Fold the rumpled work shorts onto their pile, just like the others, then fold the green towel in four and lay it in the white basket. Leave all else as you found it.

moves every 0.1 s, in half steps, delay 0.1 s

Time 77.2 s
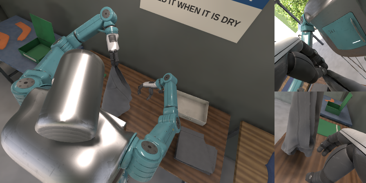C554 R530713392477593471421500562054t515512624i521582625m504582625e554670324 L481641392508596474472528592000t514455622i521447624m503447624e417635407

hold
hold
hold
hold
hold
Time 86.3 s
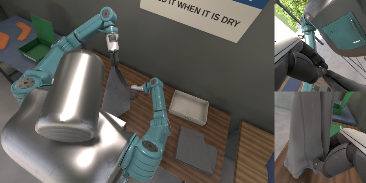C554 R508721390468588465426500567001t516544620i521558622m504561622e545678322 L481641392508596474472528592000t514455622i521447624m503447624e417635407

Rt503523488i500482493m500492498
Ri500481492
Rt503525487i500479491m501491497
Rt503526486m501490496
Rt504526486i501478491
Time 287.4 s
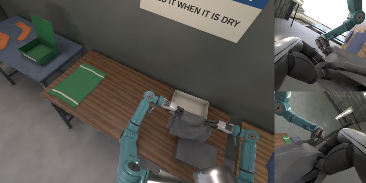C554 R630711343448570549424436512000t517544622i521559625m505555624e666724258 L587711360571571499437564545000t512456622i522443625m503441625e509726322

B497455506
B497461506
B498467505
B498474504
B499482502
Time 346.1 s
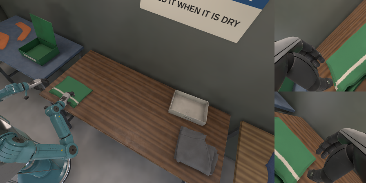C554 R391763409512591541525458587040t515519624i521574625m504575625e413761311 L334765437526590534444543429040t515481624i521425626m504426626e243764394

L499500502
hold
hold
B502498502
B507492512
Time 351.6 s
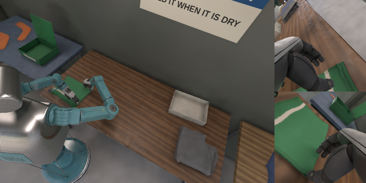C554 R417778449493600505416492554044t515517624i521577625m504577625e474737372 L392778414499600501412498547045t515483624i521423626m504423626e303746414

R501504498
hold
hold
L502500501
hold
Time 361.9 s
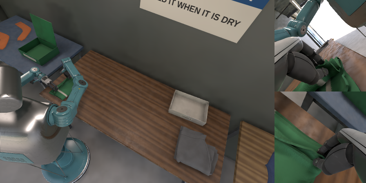C554 R367782477525595480425532558000t517545621i520558625m504555624e414728415 L345782442555577467434564540001t516458622i520442626m502443625e276751409

L491508505
hold
R500500500 L500502500500500500500
hold
hold
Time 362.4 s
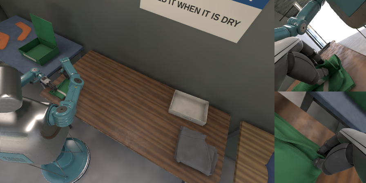C554 R365784478527594479426534558000t517545621i520558625m504555624e409726416 L343784444557575466436567539001t516458622i520442626m502443626e277750410

R496502505505500504500 L496500505
R493506510508500508500 L490502509
R493508512509500510500 L489504511
R493506512509500510500 L489504511501500503500
R494502508506500507500 L493504506
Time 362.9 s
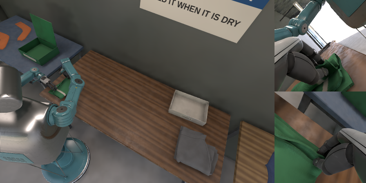C554 R363785480521596484424527560000t517545621i520558625m504555624e411728416 L341785445557575466436567539001t516458622i520442626m502443626e278749411

hold
hold
hold
R500500500503500503500 Lt504469483
R500500500506500507500t502520490i500480491m500492496 Lt502477489i499522490m502510495
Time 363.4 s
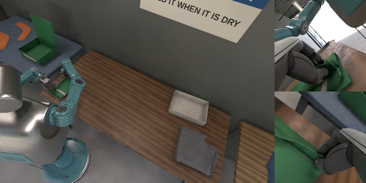C554 R362785481519597485424524560000t517545621i520558625m504555624e411728416 L341785446556575466436566539001t516458622i520442626m502443625e278749411

R498500499505500509500t500502499i500492497m500500499 Lt500494498i500509496m502502498
R497500503505500509500t498490503i499500500m500504501 L499500502t499506502i500500499m502498500
R492500503506500507500t495485503i495506500m500510502 L495500502502500501500t497511502i498495499m501494499
R490498504508500508500i497503500m500507502 L492498503503500503500t497509502i499498499m500498499
R489498506507500509500t499488501i499507500m500507501 L489500506504498506500t498511501i499494500m500495500
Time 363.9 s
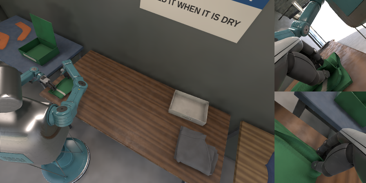C554 R361785482513599490422516561009t515535624i522560625m504560625e415731415 L340785446556576466435565540011t516465624i521440625m504439625e278749411

R485498509508500512500t500497500i500502500m500502500 L485500509503496508500t499504500i500497500m500498500
R483498510508500512500t501497500i500504500m500503500 L480502511505496509500t500502500m500497501
R480498511509500510500 L475500513508496512500i500499500m500498500
R478496510511500511500t500498500m500502500 L472498514508494512500
R478494510511500511500t500498500i500502500m500502500 L472494514507494514500t500502500i500498500m500498500
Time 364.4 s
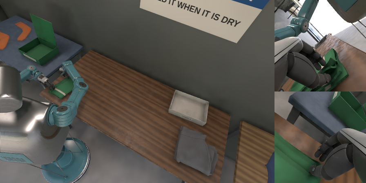C554 R356785484503600498422504562022t515528624i521565625m504565625e416733414 L335785449550582472429557540021t515471625i521436625m504435625e274748411

R483488510507500509500t500498500i500502500m500503500 L476488511507494514500
R486480507t500498500i500502500 L481480509508492517500t500503500i500498500m500498500
R495468502t500497500i500503500m500503500 L489468506508486517500t501503500i500497500m500497500e454484491
R503458499502500501500 L495456502508482517500
R514446493t500495500i500504500m500504500 L504444495508478517500t500504500i500496500m500496500
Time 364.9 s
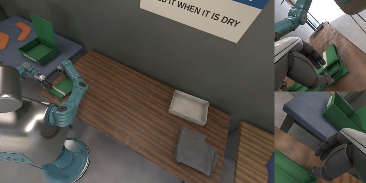C554 R353779486498600502421497562028t515525624i521568625m504569625e415733414 L329780452540590482418544537027t515474625i521432625m504432625e265745409

R523446488 L512442492506478516500t500503500
R517464490 L509460493502486510500
hold
L500500500
R499500502
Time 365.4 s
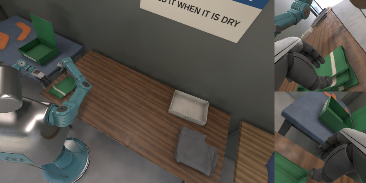C554 R356770484497600503422496562035t515521624i521572625m504572625e422731414 L331771451532594490410534527033t515477625i521429625m504429625e257741407

R500498500
hold
R501502498t500498500i500503500m500502500 L503502499502502501500t500502500i500498500m500498500
R505510489500498500500 L509508495505506509500t500503500i500497500m500497500
R510518481500494500500 L517514490507512518500t500503500m500497500
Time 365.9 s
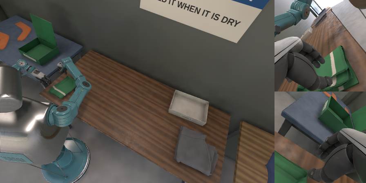C554 R356771484497600503421496562037t515521624i521573625m504573625e422731414 L331771451532594490410533529035t515478624i521428625m504428625e257741407

R513522475498494499500 L523518486510516522500
R514524473498494499500 L523518486510518522500i500499500
R512524472500494500500 L522520485510516522500
R514524473500494500500 L521518487510516524500
R514522473500494500500 L523518486510516524500
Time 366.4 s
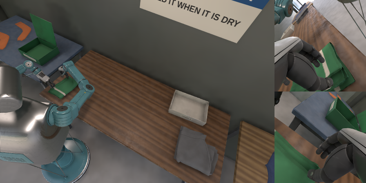C554 R359776478497600502418497557040t515520624i521575625m504574626e427736411 L336777447512599495411513543039t515480624i521426625m504426625e262740411

R512522477498494499500 L521520487510516522500
R506522485 L513522490507510514500
R501524494 L504522495
R500524500 L500524500
R500524500 L500524500
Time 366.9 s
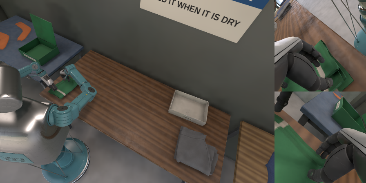C554 R361782473498600502416497555040t515520624i521575625m504574626e431740408 L339782445499600500414499552040t515480624i521426625m504426625e268739414

R500524500 L500524500
R500522500t500502500i500498500m500498500 L500522500t500498500i500502500m500502500
R503514499t501506499i500496499m500498499 L500514500499500497500t501494499
Rt500502500i500498500m500497500 L503504499498500495500t501485497i500508499m500505499
R505502498t501507499i500496499m500497499 L503500499498500495500t502473492i499516496m500509497
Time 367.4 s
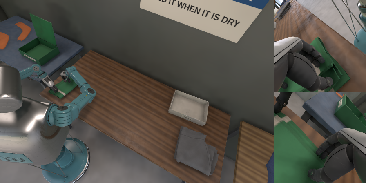C554 R362787473498600501416497555035t515522624i521572625m504572625e430742407 L339787445501600500414501552032t516475624i521428625m504428625e268742413

R503502497t502521495i500487497m500493498 L503500499498500495500t503465487i499524493m500513496
R503502497t504534488i500477493m500488496 L503500499497500497500t503472488i499520493m500512496
R503500497t504534486i499477493m500487496 L503500499495500496500t502485494i500513496m500509498
R505500498t503523489i499484494m501489497 L503500497496500494500t501490496i500511497m500504500
R505500498i499485494m501492498 L503500497498500495500t501494498i500509498m500501501
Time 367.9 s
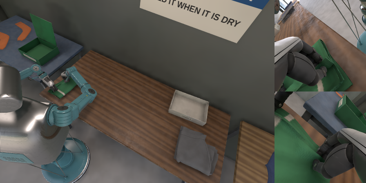C554 R363787473498600502416497555003t517542619i521559622m504561622e431742406 L340787445505600497414506551000t517454619i520440623m504441622e269742413

Rt502520491i500484495m500493499 L503500497498500495500t500497499i500508498m500501501
R503500497i500483494m500493498 L503500499498500495500t500499501i500506499m500501501
R505500498m500492498 L503502499497500497500t499500501i500505499
R505500498t501519492i499483494 L503502497495500496500t500498501i500506499
R505502498t501518493i499485495m500493498 L505500498496500494500t500493497i499509497m500503499
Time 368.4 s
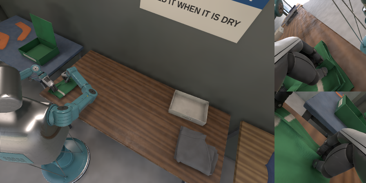C554 R364787472498600502416497555001t517542621i521559624m504559623e433742406 L341787444509599494415511551000t516456621i521441624m504442623e269743412

R503502497t502521490i499482493m500492497 L503500497498500495500t501489496i499512496m500504499
R503500497t502525487i499479491m500490496 L503500499498500495500t502480490i499518492m501508497
R505500498t503527486i499478490m501489495 L503500499498500495500t503477488i499520491m501508497
R505502498t503528485i500477489m501489495 L503502497497500497500t504475486i499522490m501509496
R505502498m501489495 L503502497495500496500t504474486m500510496
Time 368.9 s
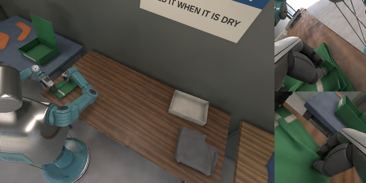C554 R365787471498600501416497555001t518542621i522558624m504558624e434743405 L342786444514599492415516551000t515455621i518442624m505444623e269744411

R503500497t502529484i496477489m500488495 L503502499496500494500t505474485i501523490
L500500500498500495500t503473485m500510496
Ri498476489 L500500500i496523489m501510495
L500500500499500497500t503472484
Rt503530484 Li497523489
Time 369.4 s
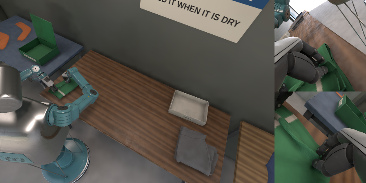C554 R365787471498600501416497555001t517542622i522558625m503557624e434743405 L342786443517598490416520551000t517454621i523443625m504446624e269745411

Ri497476489m502488495 Lt503472484m500510495
Rm502488494
Rt503531483i497475488m501487494 Li499524488
Ri496475488
hold
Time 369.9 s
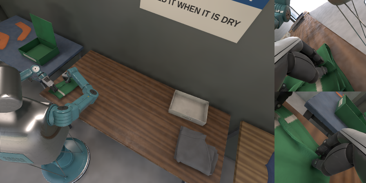C554 R365787471498600501416497555001t518542622i523558625m504557625e434743405 L342786443518598489416521551000t516454621i520443625m504446623e269745411

Ri497474488
R502500501m502487494 L500498500
R503488499t503532482 L503488499497500497500
R505476498499500497500i498474487e510484507 L505478498496500494500
R505468498499502497500t503533482m500487493 L506472496495500491500
R505468498 L507470494495500491500e496492505
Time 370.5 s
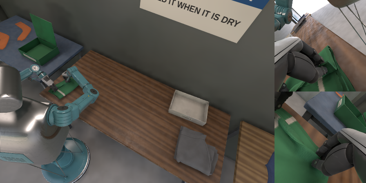C554 R366784471499600501417498555000t517541622i521558625m505556625e435741405 L343783443521597488417524550000t516454621i521443625m504446623e269745411

R505468498498502499500 L506470496495500491500
R505470498 L506472496494500493500
R503482499499500497500 L503484497
hold
R500498500
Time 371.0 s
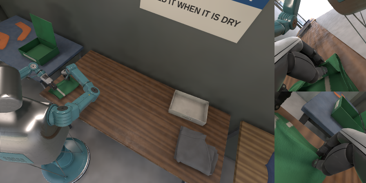C554 R367777470500600500417500556000t517542623i521558625m503556625e437738407 L345777442526595484418530549000t516454621i521443625m504446623e268744412

hold
hold
hold
L501498498501500498500
R507492499 L509486495499500497500
R513482495 L515474491
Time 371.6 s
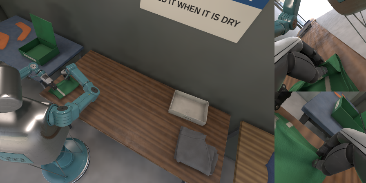C554 R367777470500600500417500556000t517542623i521558625m503556625e437738407 L345777442527595484419531549000t516454621i521443625m504446623e268744412

R518476494 L520468489499500497500
R518476494 L521468487499500497500
R518476494 L521468487497500497500
R516476494 L520470489497500497500i499525488
R510480498498502499500 L511474494
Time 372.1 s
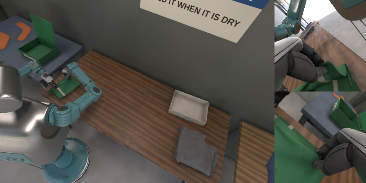C554 R372770468500600500417500556000t517542623i521558625m503556625e442736406 L351768439529594482419534548000t516454621i521443625m504446623e270743413

R503484503497500497500 L503480499499500497500
R498484506497500497500 L497484501497500497500t504471483m501510495
R498484506498500495500 L496484500497500497500
R498484506498500495500 L496484500499500497500
R498486506497500497500 L496484500499500497500
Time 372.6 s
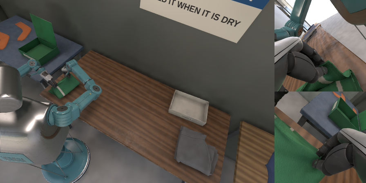C554 R372766469503600498417504556000t517542623i521558625m503556625e440732408 L351763439531593481420536548000t516454621i521443625m504446624e270742414

hold
hold
L498500499
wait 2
R495506507500502496500 L490506504498500495500
R489512511496502494500 L481514509497500492500
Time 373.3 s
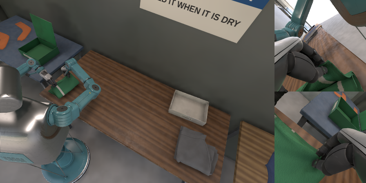C554 R371765469504600497417505556000t517542623i521558625m503556625e440732409 L351762439532593481420537548000t516454621i521443625m504446624e270741414

R485518511494502493500 L476518511495500491500
R485520511497502492500 L476518511495500491500
R485518511497502492500 L476518511495500491500
R485518511497502492500 L476520511495500491500
R487520510497502492500 L476522510495500491500
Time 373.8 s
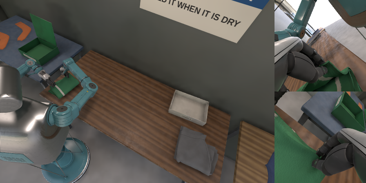C554 R368769471509599493418512557000t517542623i521558625m503556625e433731412 L346765441539589477424545546000t516454621i521443625m504446624e268744412

R490522509496502494500 L479524508495500491500
R492524509496502494500 L482526507495500491500
R492524509495502491500 L483526508493502491500
R492524509495502491500 L482528507493502491500
R492524508497502492500 L482526507495500491500
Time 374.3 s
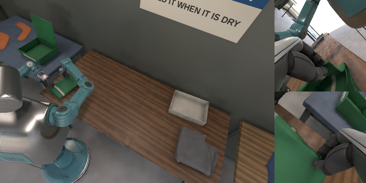C554 R365774472515598489420519557000t517542623i521558625m503556625e426730414 L342771444546584472428554544000t516454621i521443625m504446624e269746410

R495526507496502494500 L484528506495500491500
R498524506496502494500 L488530503496500494500m501511495
R498524506496502494500 L490530502496500494500
R498524506498502495500 L490530502496500494500
R498526506498502495500 L490530502496500494500
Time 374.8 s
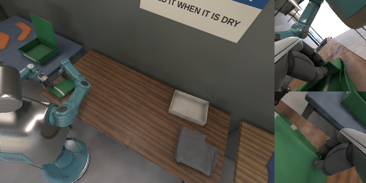C554 R363780473520597484422525557000t517541623i521558625m503556625e420730415 L339778445552580469432560541000t517454622i521443625m505447624e272748410

R498524504499502493500 L490528502496500494500
R501516503498502495500 L493518501i498525488
hold
Lt503470483
L496502498
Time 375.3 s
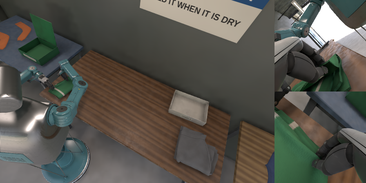C554 R362784474523596482424529558000t517542623i521557625m503555625e416730415 L338783446555577467435564540000t518455622i522444625m506447624e275749411

Lm499511494
L496504498i497525487
R502504501504500502500 L498508499t503470482
R500504500505500504500t503530484i499476489m502488495 L498510499t503473484i497523488m501510494
R500504500504500506500t501517493i499485494m501494497 Lt501487494i499514494m501504497
R497502501506500507500t499498500i500499499m500503500 L496504500t499506501i499501499m501496500
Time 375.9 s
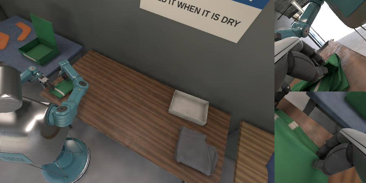C554 R362784474522596484423527558000t517542623i521557625m504555625e417731414 L338784446555577467435564540000t517454622i522443625m503446625e276749411

R497500503506500507500t498492501i501503500m499505500 Lt498513502i499495500m500493500
R496500505506500507500t498490501i501504500m500506500 L495502502t497514503i499497500
R491500505505500509500t498489501i501506500m500507500 L492500503501500503500t498515502i499494500m500493500
R487500505507500509500t499493501m500505500 L489500506502498505500t500507500i500496500m500496500
R483500508509500510500 L483502508504496506500t500502500e482490501
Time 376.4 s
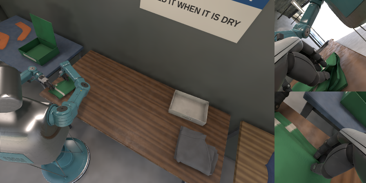C554 R361784475515598488422519559015t515532624i521561625m504562625e420733413 L337784446554577467434564540014t515468625i521439625m504439625e275748411

R481498509509500510500t501498500i500502500m500502500 L480502511505496509500
R478498510508500512500 L477502512507496509500
R478496510508500512500i500502500m500502500 L477500512508496512500t500501500i500499500m500499500
R478494510511500511500t500499500 L476494511508494512500
R481488509509500510500t500498500i500503500m500502500 L477488512507492514500t500503500i500497500m500497500
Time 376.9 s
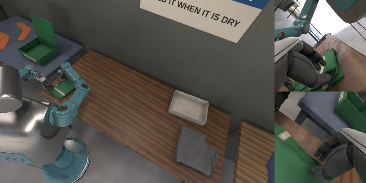C554 R355784477505600495421507560023t515527624i521565625m504566625e419736412 L331785449549583472428556541019t515470625i521436625m504436625e271746411

R486482507506500507500 L483478508508490517500
R494470504503500503500t500497500i500504500m500503500 L491466505508484517500t500504500i500496500m500495500
R503458497e518482508 L498454499508480517500i500497500
R517448490t500495500i500504500m500505500 L509446493507476518500t501504500i500496500m500496500
R533442484 L523438486506470518500t501504500i500496500m500497500
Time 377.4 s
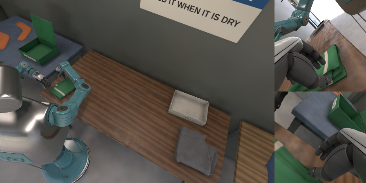C554 R353776478500600500420500560031t515524624i521570625m504570625e423733413 L328777451537592485415540533029t515475625i521431625m504431625e258743407

R531452483t500497500 L524448484503474512500
R517476490 L513472490502486505500
hold
hold
hold
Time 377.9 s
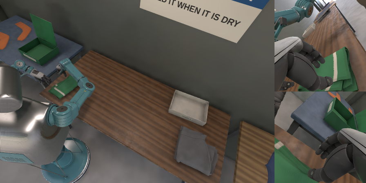C554 R358769476500600500420500560037t515521624i521573625m504573625e428732412 L331768449531595493408532521035t515478625i521428625m504428625e253741405

B499500501
B493494507
B484483518
B474472531
B466464539
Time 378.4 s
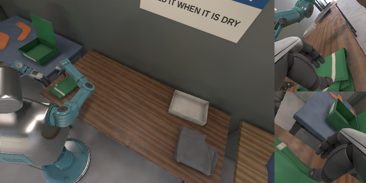C554 R356769473501600500419501558037t515521624i521573625m504573625e428732411 L330769446532594493407533519035t515478625i521428625m504428625e255741399

B463461542
B465463540
B471469534
B481479524
B492491511
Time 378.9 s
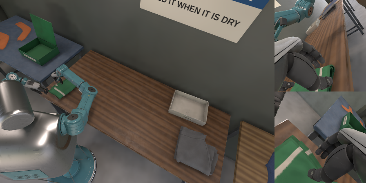C554 R355768453500600500411500546037t515521624i521573625m504573625e435732402 L333768422532595498406533505035t515478625i521428625m504428625e264741365

hold
hold
hold
hold
hold
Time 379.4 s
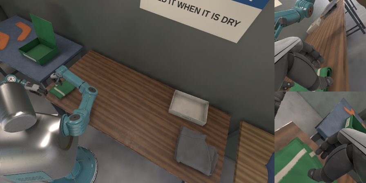C554 R355769451500600500410500544037t515521624i521573625m504573625e435732402 L333768420533595499406533503035t515478625i521428625m504428625e266741361

hold
R507500503t500495500i500505500m500504500 L507500503499486502500t500505500i500496500m500495500
R516500504501502503500t500493500i500507500m500507500 L516498504498472504500t500509500i500491500m500491500
R521502507 L518498503498464504500
R521502507501502503500 L518500503497464501500
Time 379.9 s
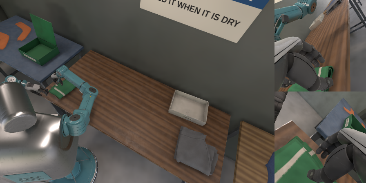C554 R356769451500600501410499545044t515517624i522576625m504577625e437732402 L335768420531595501405531494043t515482625i521424625m504424625e265741360

R521500507501504503500 L518500503497464501500
R519500506 L518498503499464502500
R518500508502502501500 L517498505498466504500
R518502508501502503500 L520500504498466504500
R519502506501502503500 L520498504499464502500
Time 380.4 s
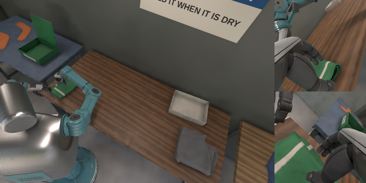C554 R361769453498600502412497547050t515514624i522579625m504580625e441733401 L339768422527596509411528464053t515487625i521419625m504419625e262742355

R521502507501502503500 L520498504499464502500
R519500506 L518498503497464503500
R519500506501502503500 L519498506497466503500
R521500507501504503500 L519498506499466502500
R521502507 L519500506499464502500
